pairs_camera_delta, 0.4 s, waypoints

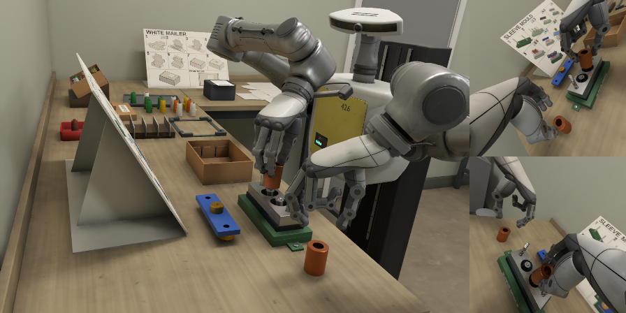R 75 20 771, -15 96 25, -62 10 -78, 26, tips 15 28 134, 26 71 135, 7 70 135, -11 46 60. L 137 94 613, -8 93 35, 99 13 -11, 41, tips 14 -22 134, 25 -79 135, 7 -79 135, -11 -43 71. Base. Camera 388, 8 -93 -35

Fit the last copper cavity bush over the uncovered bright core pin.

R: position x=-2 y=+11 z=+3 grip=-15 thumb thumb_x=-3 thumb_y=+16 thumb_z=-4 index index_x=-2 index_y=-9 index_z=-2 middle middle_x=+0 middle_y=-6 middle_z=-2 ring ring_x=+0 ring_y=+0 ring_z=+0 | L: position x=-4 y=+35 z=+11 grip=+1 thumb thumb_x=+0 thumb_y=+0 thumb_z=+0 index index_x=+0 index_y=+0 index_z=+0 middle middle_x=+0 middle_y=+0 middle_z=+0 ring ring_x=+0 ring_y=+0 ring_z=+0 | base forward=+0 left=+0 turn_left=+0.0
